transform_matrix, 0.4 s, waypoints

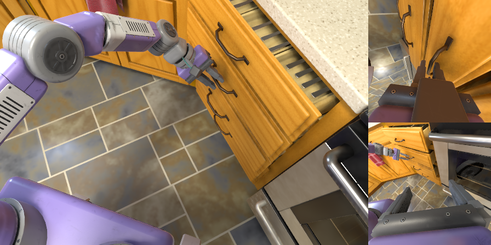R 101 -390 239, 85 6 -53, 1 -99 -11, 94. L 600 -156 46, 13 -70 -70, 54 -55 64, 22. Camera 138 -213 699, 41 14 -90, 32 -95 0
right matrix: 0.529 0.009 0.849 0.101 -0.085 -0.994 0.064 -0.390 0.844 -0.106 -0.525 0.239; gripper: 0.094
left matrix: 0.834 0.537 0.127 0.600 0.459 -0.547 -0.701 -0.156 -0.307 0.642 -0.702 0.046; gripper: 0.022

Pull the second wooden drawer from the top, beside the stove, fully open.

right matrix: 0.529 0.009 0.849 0.101 -0.085 -0.994 0.064 -0.390 0.845 -0.106 -0.525 0.239
left matrix: 0.834 0.537 0.127 0.600 0.459 -0.547 -0.701 -0.160 -0.307 0.642 -0.702 0.043; gripper: 0.000
